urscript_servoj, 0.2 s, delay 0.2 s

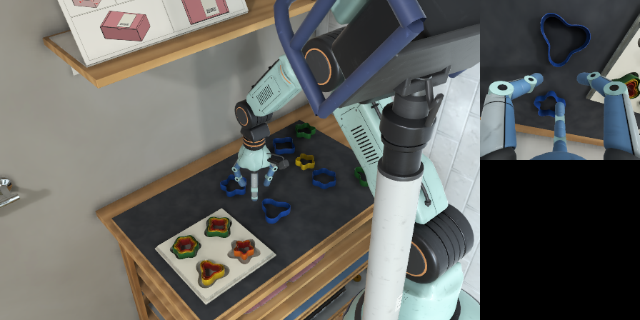R joints 3 34 100 1 41 -83, 506 -25 937, 0 0 -100, 19 98 0, 62, tips 0 -39 146, 34 20 147, -34 19 147. Torso joints 312. Base. Camera -254 628 1823, 62 -49 -62, -64 -77 -3
servoj([0.0515, 0.5989, 1.7526, 0.0140, 0.7087, -1.4420])
rq_move(144)
set_thumb([0.000, -0.039, 0.146])
set_index([0.034, 0.020, 0.147])
set_middle([-0.034, 0.019, 0.147])
set_torso([0.312])
set_base([0.000, 0.000, 0.0000])

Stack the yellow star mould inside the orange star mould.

servoj([0.2192, 0.6552, 1.6403, 0.0282, 0.7681, -1.3426])
set_index([0.034, 0.020, 0.146])
set_middle([-0.033, 0.020, 0.146])
